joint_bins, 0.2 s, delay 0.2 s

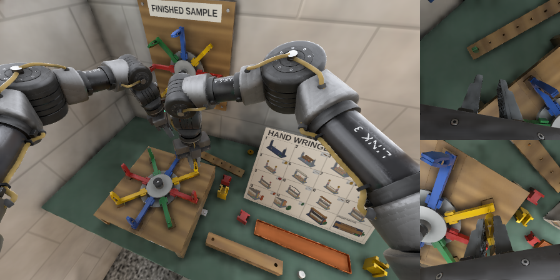R joints 100 -12 -111 77 -72 20 -23, 484 55 159, -8 -4 -100, 38 -92 0, 13. L joints 94 21 -105 68 -66 14 67, 649 170 159, 7 -23 -97, -95 -30 0, 24. Torso joints 823. Base. Head 0 47. Camera 130 1 669, 68 0 -73, 0 -100 0

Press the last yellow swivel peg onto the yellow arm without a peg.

127 127 127 128 129 127 129 1 116 115 133 105 129 113 164 56 129 128 128 128 128 128
